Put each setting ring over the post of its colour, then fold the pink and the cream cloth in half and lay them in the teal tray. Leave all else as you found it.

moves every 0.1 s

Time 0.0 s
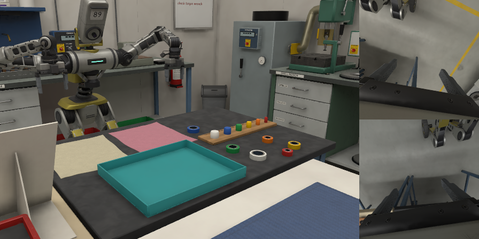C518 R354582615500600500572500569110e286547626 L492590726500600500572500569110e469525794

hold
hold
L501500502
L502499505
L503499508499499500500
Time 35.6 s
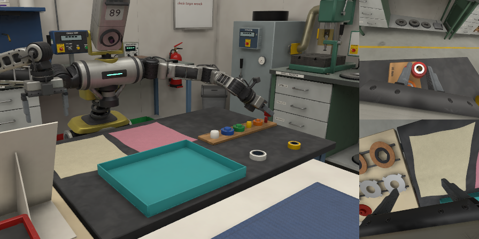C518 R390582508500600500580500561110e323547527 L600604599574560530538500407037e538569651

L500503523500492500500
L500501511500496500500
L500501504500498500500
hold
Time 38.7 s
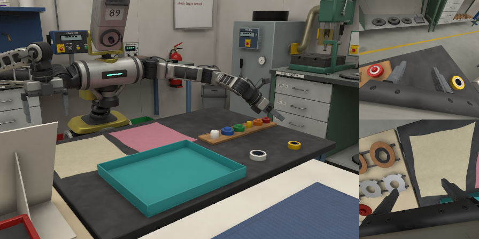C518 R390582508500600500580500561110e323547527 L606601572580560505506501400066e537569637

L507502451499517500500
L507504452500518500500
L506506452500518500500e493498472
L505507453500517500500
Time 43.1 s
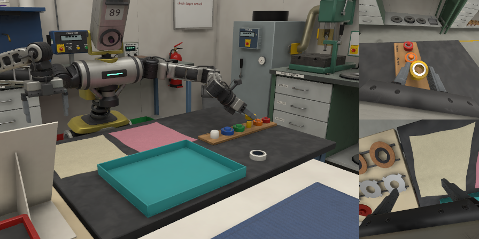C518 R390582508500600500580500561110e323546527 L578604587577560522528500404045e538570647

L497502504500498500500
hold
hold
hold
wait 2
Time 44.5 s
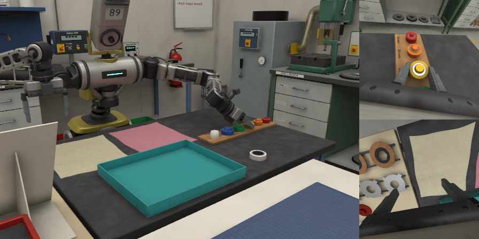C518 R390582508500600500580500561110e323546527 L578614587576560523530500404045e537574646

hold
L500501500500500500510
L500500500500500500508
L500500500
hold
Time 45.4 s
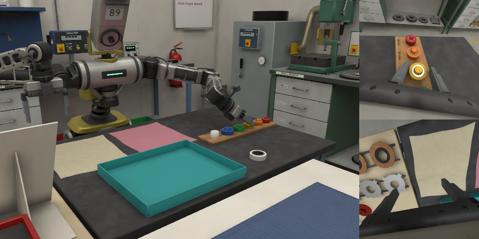C518 R390582508500600500580500561110e323546527 L578610587576561523529500404053e537573646

L498474474500508503500
L497484460500512505500
L496493450500515506525
L495496447499516506500
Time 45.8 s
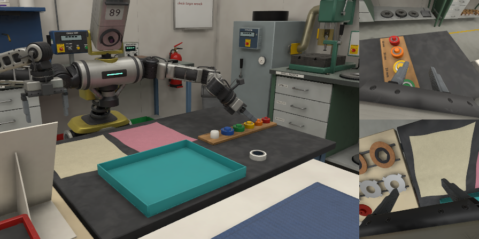C518 R390582508500600500580500561110e323546527 L576602571575566511513501401058e537570637

L495497447499516506500
L495498447499516506500
L495500447500516506500e492495467
L495502447501516506500e490494467
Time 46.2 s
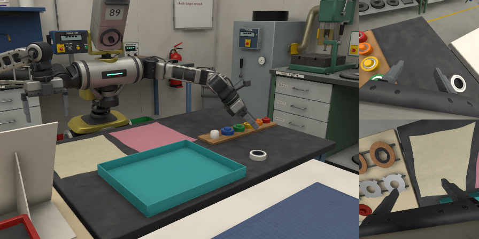C518 R390581508500600500580500561110e323546527 L574601548569573493490501401078e534569624

L494504448501516506500e488494465
L494506448501516506500
L494506449501516506500
L495507451501515505500
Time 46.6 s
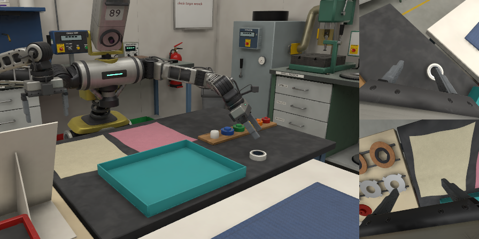C518 R390582508500600500580500561110e323547527 L572604526558579480467501406078e528567608

L496506459501513504500
L497505472501509503500
L498502485500505502500
L499501494
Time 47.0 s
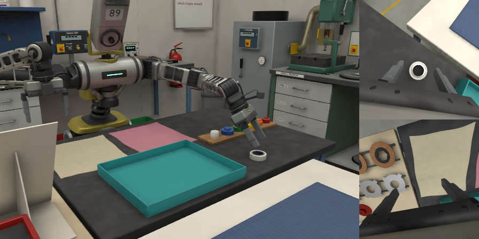C518 R390582508500600500580500561110e323547527 L570605513551582474454500411078e519565596

L500501498
hold
hold
hold
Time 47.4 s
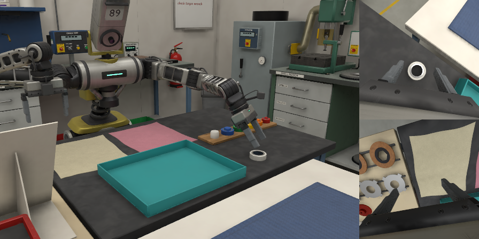C518 R390582508500600500580500561110e323547527 L570606512551582473453500412078e518565595

L501506500
L501513500
L501521500
L501524500
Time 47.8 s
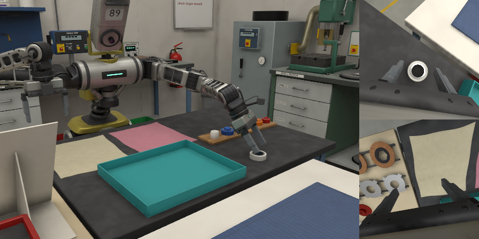C518 R390582508500600500580500561110e323547527 L571611512551582473454500411078e518567595

L500523500
L500516500
L500509500
hold
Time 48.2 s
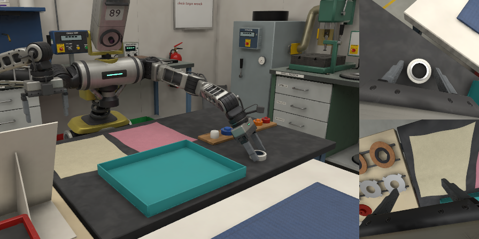C518 R390582508500600500580500561110e323547527 L571618512551582473453500411078e517571594

hold
L500499500500500500460
L500499500500500500460
L500499500500500500460
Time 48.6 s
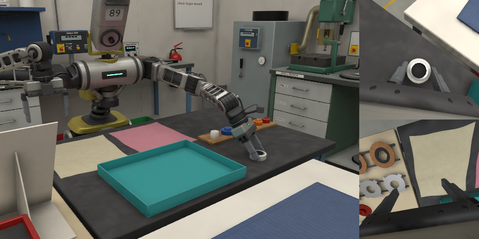C518 R390582508500600500580500561110e323547527 L571618512551582473453500411057e517571594

L500500500500500500490
L500498500500500500490
L500491500500500500490
L499481501
L496468506500499500500
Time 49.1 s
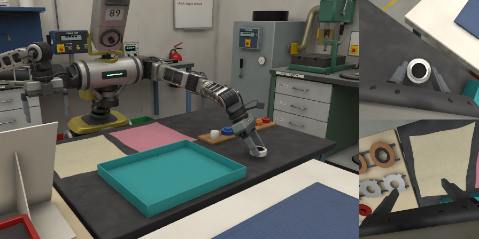C518 R390582508500600500580500561110e323547527 L571614513551582473454500411057e518569595

L491462512500497500500
L483470522500495500500
L475486532501493500500
L471495539501491500500e521502534
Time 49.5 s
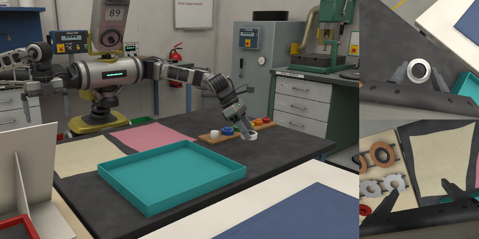C518 R390582508500600500580500561110e323547527 L562602523553582478461500408057e526567605

L468498543500490501500
L466500545500489501500
L465504545501489501500
L466506544501490500500
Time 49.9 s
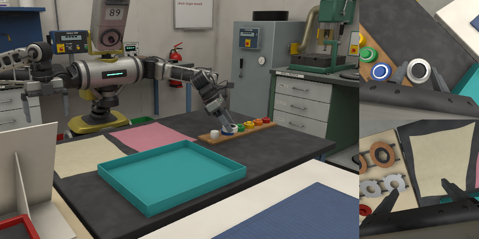C518 R390582508500600500580500561110e323546527 L548602542556582486475500403057e532569618

L467508543501490500500
L473508536501491501500e504504514
L481506524500494501500e503495508
L489503513500496500500e503490505
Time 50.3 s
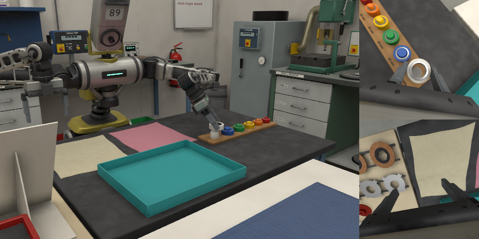C518 R390582508500600500580500561110e323547527 L538605555557582491485500401057e535570625

L495501506e502493503
L498501503e501494501
Le501494501
hold
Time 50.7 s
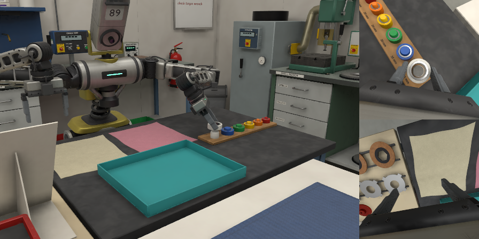C518 R390581508500600500580500561110e323547527 L537605556557582492486500401057e535567626

hold
hold
L500505498
L500510498
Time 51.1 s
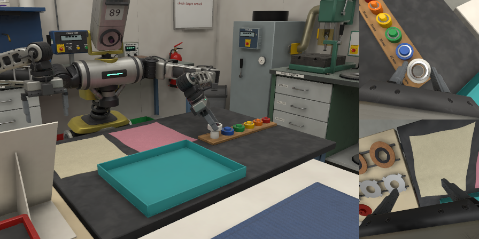C518 R390582508500600500580500561110e323546527 L537606556557582492487500401057e535567626

L500515498
L500517500
L500517500
L499514500
